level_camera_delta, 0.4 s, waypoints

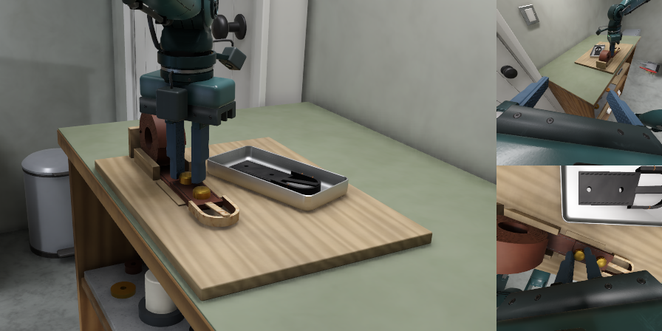R -67 287 741, 1 100 0, 89 -1 -45, 21. L -395 113 1092, 88 33 -33, -44 38 -81, 110. Base. Camera 329, 1 35 94, 100 -4 0

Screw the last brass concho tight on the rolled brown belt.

R500500500500523500489 L500500500
